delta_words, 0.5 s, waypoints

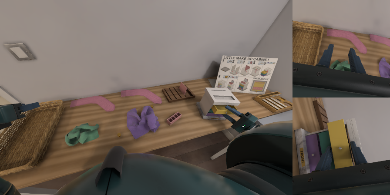R 474 463 366, -51 0 86, 0 -100 0, 44. L -456 285 247, -13 55 82, 99 0 16, 38. Base. Head -15 44. Camera 586, 0 69 72, 100 0 0

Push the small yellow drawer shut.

R left 1 near 23 tipaway 0 B500500500 E501500
